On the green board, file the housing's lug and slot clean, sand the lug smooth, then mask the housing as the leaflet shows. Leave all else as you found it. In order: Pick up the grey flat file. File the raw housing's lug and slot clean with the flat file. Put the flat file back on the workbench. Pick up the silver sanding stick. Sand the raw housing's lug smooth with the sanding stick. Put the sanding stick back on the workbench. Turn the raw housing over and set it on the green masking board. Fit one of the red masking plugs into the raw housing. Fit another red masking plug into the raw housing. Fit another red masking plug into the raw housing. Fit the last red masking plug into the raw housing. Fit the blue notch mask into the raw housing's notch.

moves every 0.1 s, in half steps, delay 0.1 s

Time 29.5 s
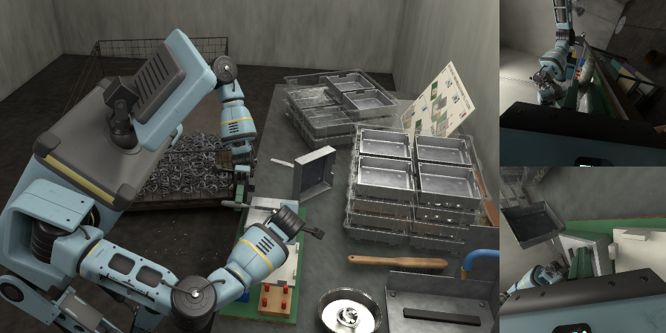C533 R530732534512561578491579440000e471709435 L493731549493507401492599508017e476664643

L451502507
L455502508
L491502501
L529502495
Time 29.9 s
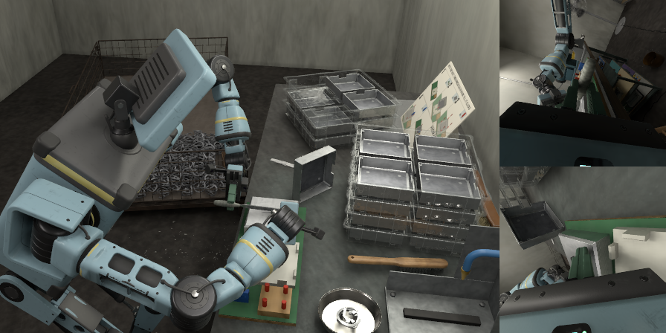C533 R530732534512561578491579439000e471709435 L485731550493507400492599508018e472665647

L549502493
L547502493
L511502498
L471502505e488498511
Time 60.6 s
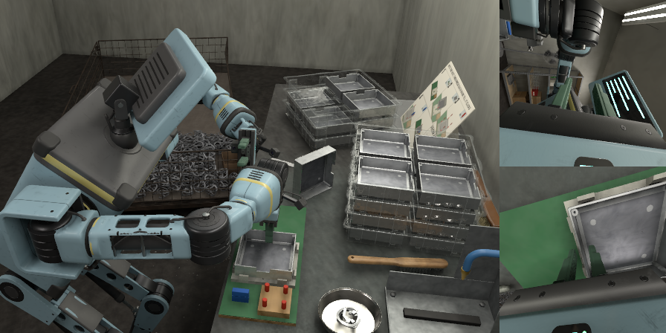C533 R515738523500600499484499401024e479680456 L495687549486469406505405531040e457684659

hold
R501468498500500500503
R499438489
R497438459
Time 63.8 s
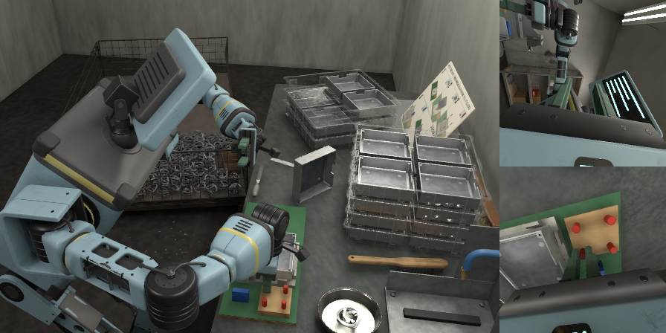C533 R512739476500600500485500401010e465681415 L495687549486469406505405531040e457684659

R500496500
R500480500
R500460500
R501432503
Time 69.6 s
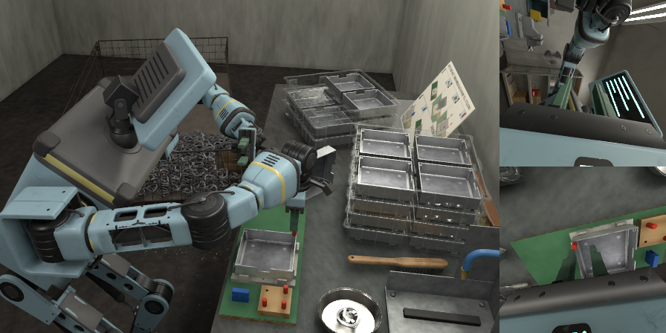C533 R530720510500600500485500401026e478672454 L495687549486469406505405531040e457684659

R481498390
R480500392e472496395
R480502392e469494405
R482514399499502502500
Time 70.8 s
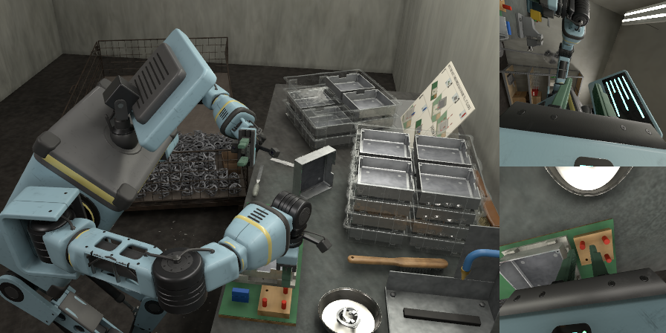C533 R524730474500600500484500401026e468676421 L495687549486469406505405531040e457684659

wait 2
R499518502
R499538502
R499544502
R500534500
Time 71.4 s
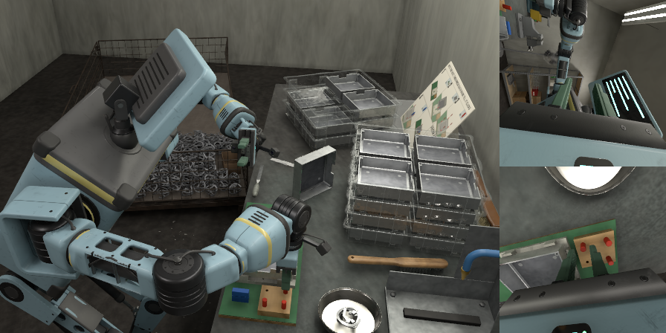C533 R524734474500600500484500401026e468679421 L495687549486469406505405531040e457684659

R500520500
hold
hold
hold
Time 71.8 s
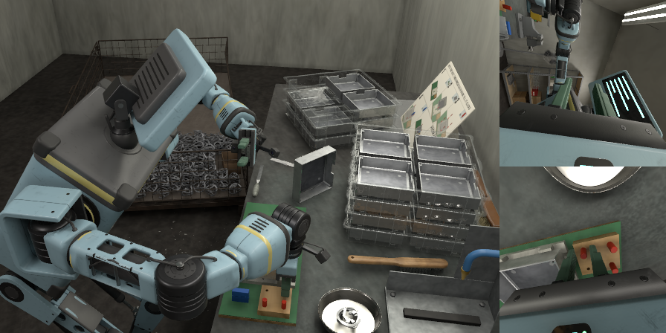C533 R524738474500600500484500401026e469681421 L495687549486469406505405531040e457684659

R500498500500500500474
hold
hold
hold
R499490502
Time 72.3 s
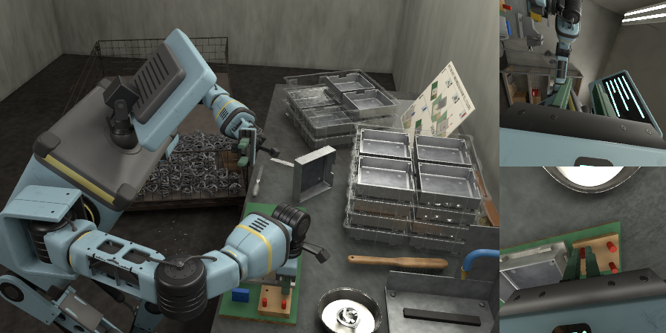C533 R524738474500600500484500401010e469681421 L495687549486469406505405531040e457684659

R499474502
R501448503
R501424503
R492424518
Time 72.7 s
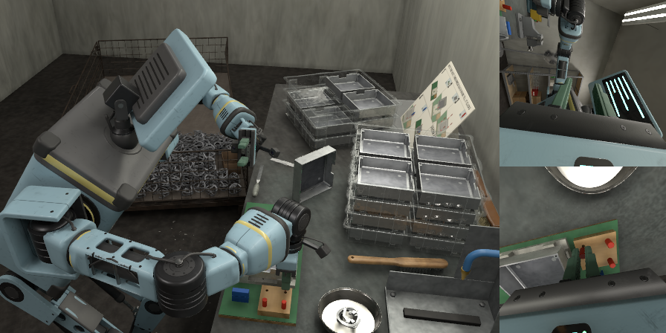C533 R524733474500600500484500401010e469678421 L495687549486469406505405531040e457684659

R476450545
R463476572e510478527
R458492587
R456500593
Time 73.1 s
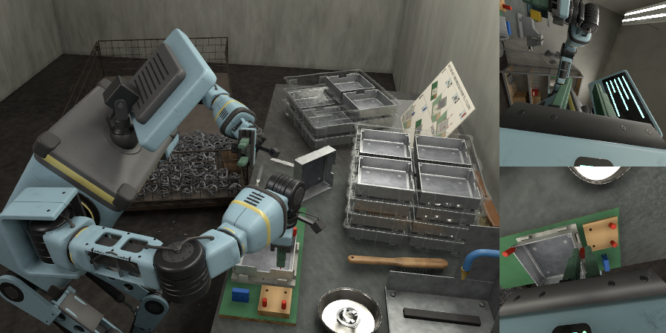C533 R518721485500600500484500401010e471671427 L495687549486469406505405531040e457684659

R454502592
R453502594
R453502594
R453502594
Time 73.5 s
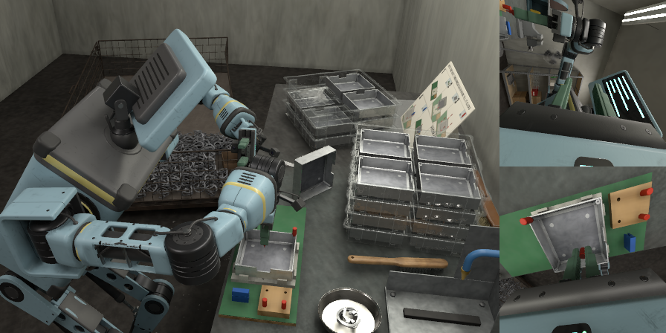C533 R510721503500600499484499401010e474671435 L495687549486469406505405531040e457684659

R454502592
R461508578
R474520550e506500538
R487524525e504504520
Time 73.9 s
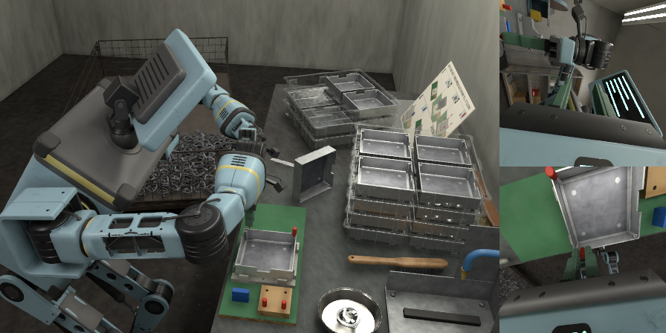C533 R500722522500600499484499401010e477671448 L495687549486469406505405531040e457684659

hold
R499504502
hold
hold
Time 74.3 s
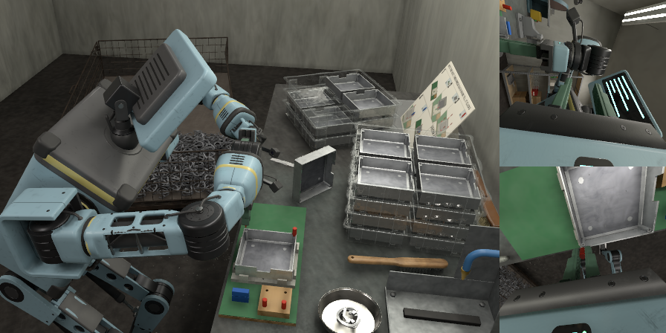C533 R498725525500600500484500401010e477671451 L495687549486469406505405531040e457684659

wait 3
R501508498
R501514498
R501516498
R500514500
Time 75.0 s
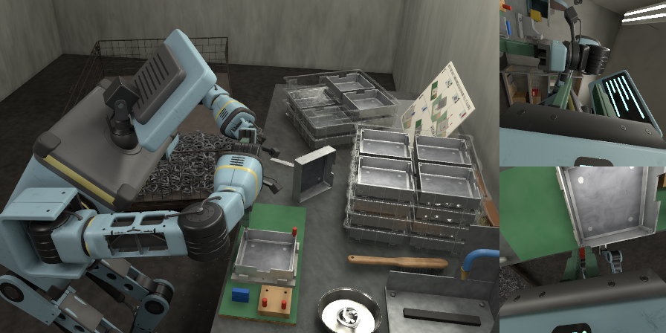C533 R498727525499600500484500401010e477672451 L495687549486469406505405531040e457684659

R500514500
R500512500
R500508500
hold
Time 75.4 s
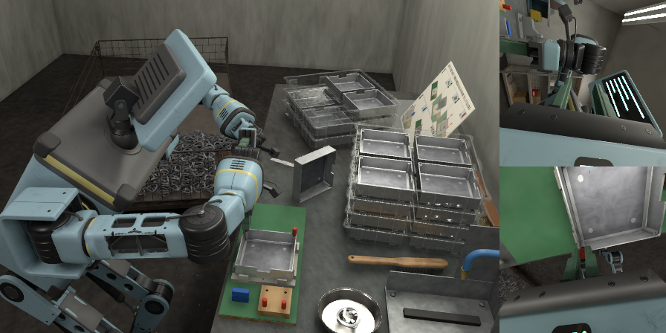C533 R498729525500600500484500401010e478673451 L495687549486469406505405531040e457684659

hold
R500510500
R500518500
R500524500
R500526500
R500528500500500500500
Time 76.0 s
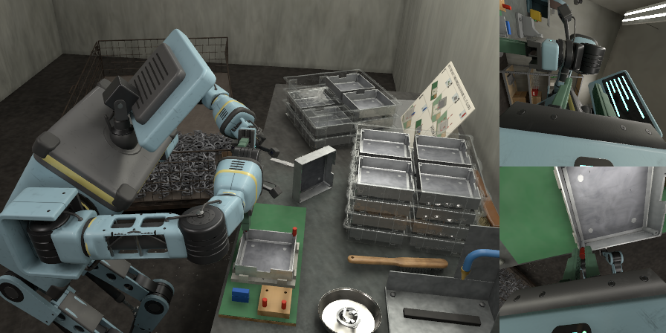C533 R498730525500600500484500401010e478674451 L494686549486469406505405531040e457684659

R500524500
R500508500
R500492500
R500488500
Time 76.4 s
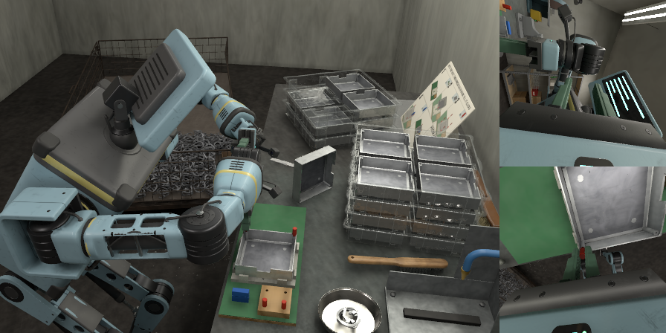C533 R498730525500600500484500401010e478674451 L495687549486469406505405531040e457684659

hold
hold
hold
hold
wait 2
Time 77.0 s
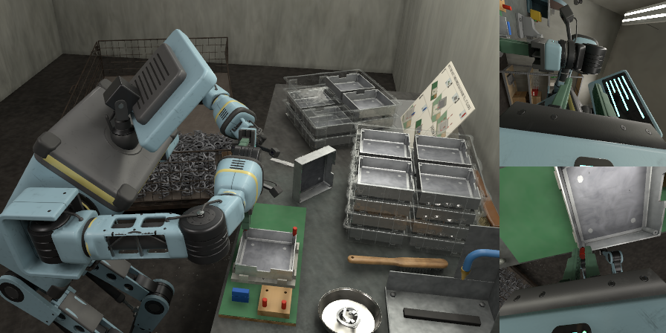C533 R498729525499600500484500401010e478673450 L495687549486469406505405531040e457684659

R499502502
R499508502500500500516
hold
hold
hold
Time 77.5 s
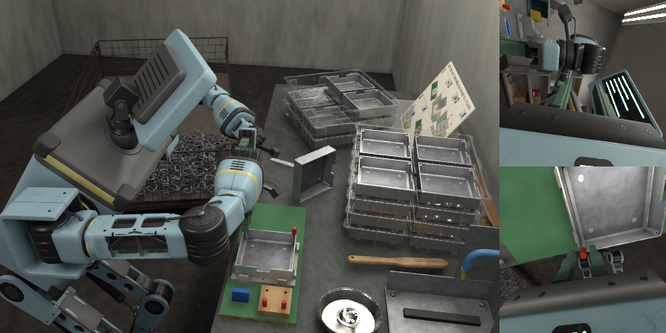C533 R498729525499600500484500401026e478674451 L495687549486469406505405531040e457684659

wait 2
R502464494
R504432482
R511442444
R516476408
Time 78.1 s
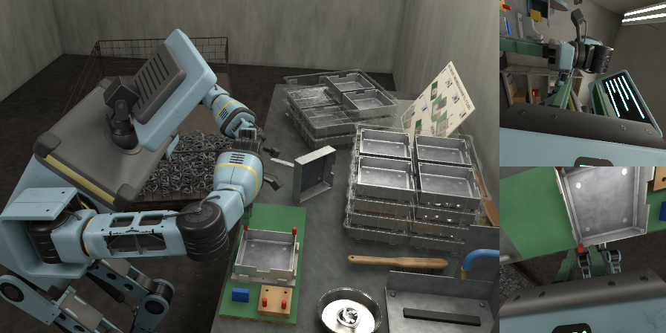C533 R499720520500600500484500401026e476669446 L494687549486469406505405531040e457684659

R524496388
R523500383e470502407
R522500385e465502412
R522500385e462500419
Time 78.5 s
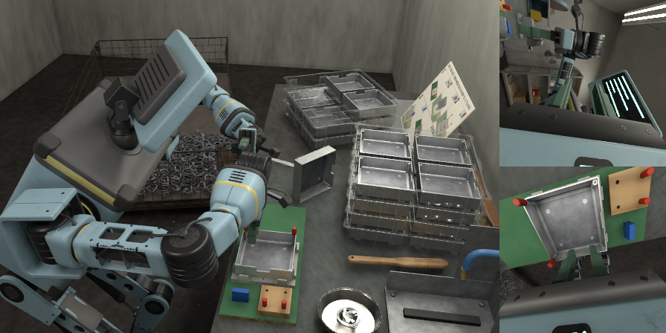C533 R504719495500600500484500401026e470670426 L495687549486469406505405531040e456684659

R522500385e460504425
R522504387
R520512393
R518524405
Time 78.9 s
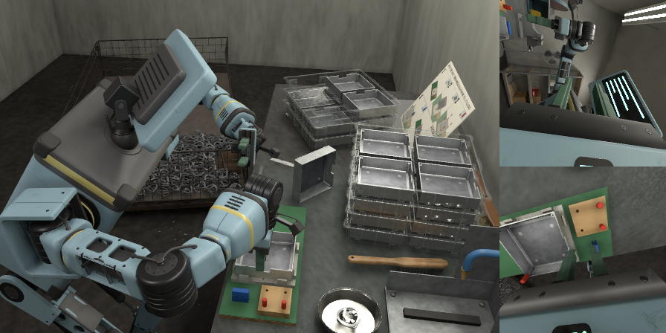C533 R509720474500600500484500401026e464671414 L495687549486469406505405531040e457684659

R512544441
R505554480
R500538500498498499500
R499514502
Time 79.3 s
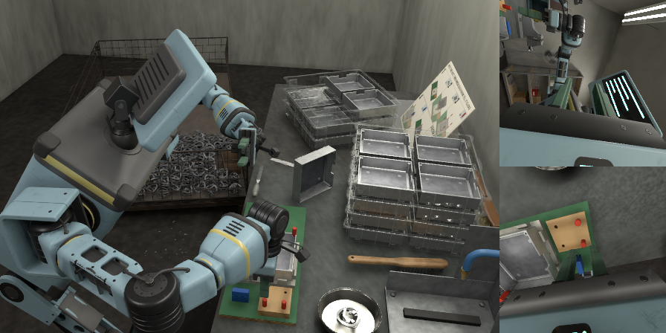C533 R511729464500600500484500401026e459676407 L495687549486469406505405531040e456684659

hold
R500500500
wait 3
R501522498
R501542498
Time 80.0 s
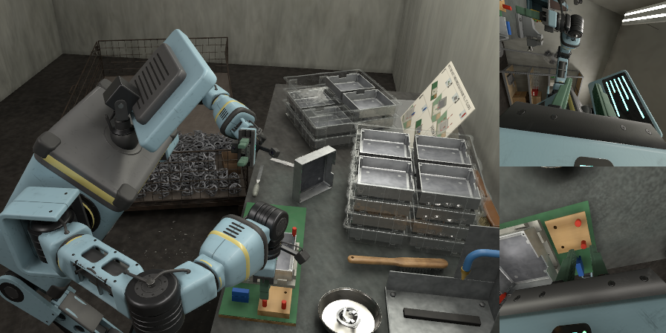C533 R511729464500600500485500401026e459677407 L495687549486469406505405531040e457684659

R501548498
R501538498e500512500
R500522500
R500506500
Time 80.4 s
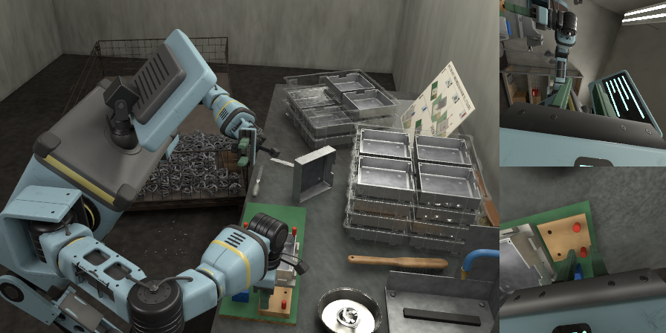C533 R511739463500600500485500401026e459681407 L495686549486469406505405531040e457684659

hold
hold
R500500500500500500474
hold
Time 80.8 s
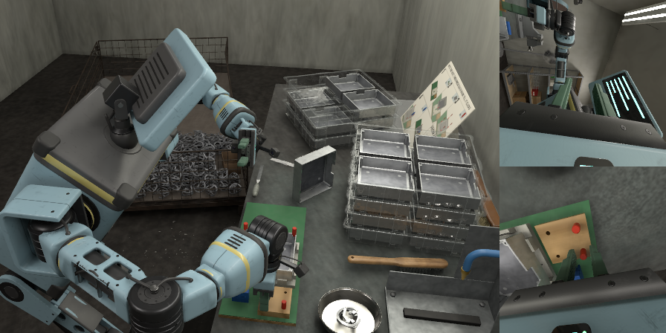C533 R511739463500600500485500401019e459681407 L495687549486469406505405531040e457684659

hold
hold
R500496500
R500482500
R500462500
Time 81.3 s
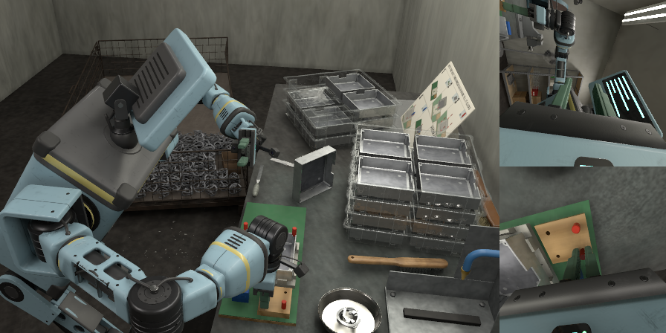C533 R511739463500600500485500401010e459681407 L495687549486469406505405531040e457684659

R499436502
R497422508
R484434528
R468462550
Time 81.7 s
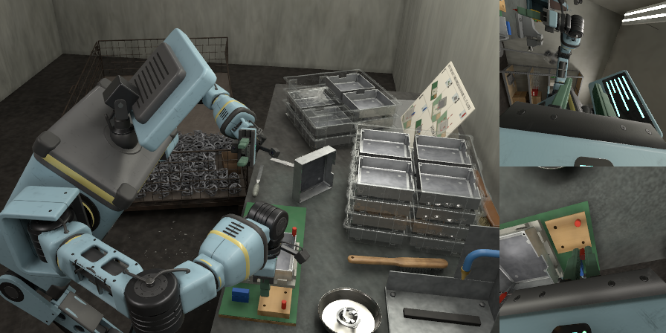C533 R510725465501600500485500401010e459674408 L495687549486469406505405531040e457684659

R456484572e516482522
R451496583
R447504588
R449506582
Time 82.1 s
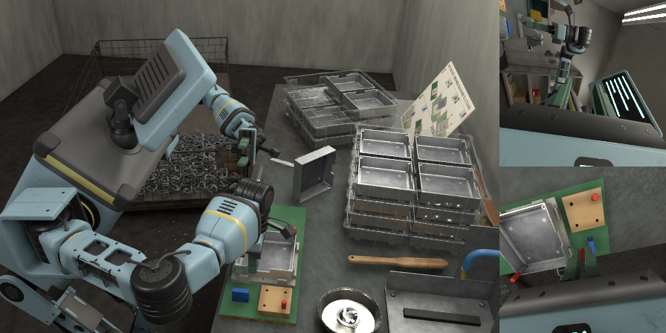C533 R502722478500600500485500401010e462672412 L495687549486469406505405531040e457684659

R463516559
R478524533
R491520514
hold
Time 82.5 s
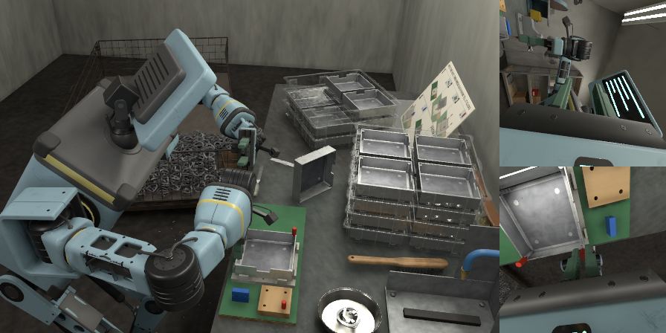C533 R493725491500600500485500401010e467673419 L495687549486469406505405531040e457684659

hold
hold
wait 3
R501508498
R501514498
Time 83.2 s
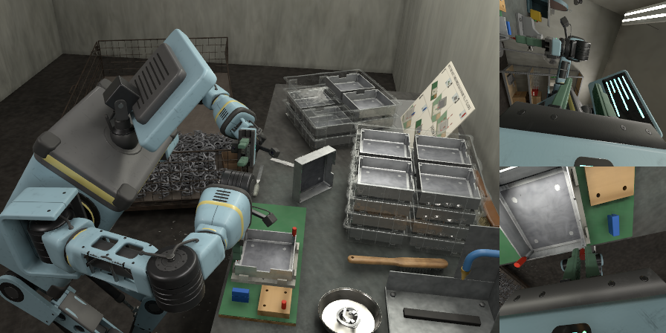C533 R493726491500600500485500401010e467674419 L495687549486469406505405531040e457684659

R499516497
R500514500
R500514500
R500514500
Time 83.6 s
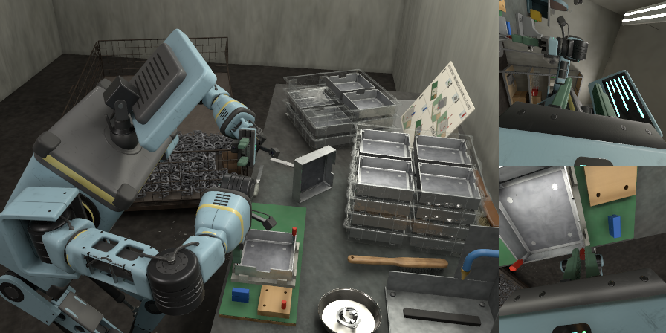C533 R493729491500600500485500401010e467675419 L495687549486469406505405531040e457684659

R500508500
hold
hold
R500510500
R500516500
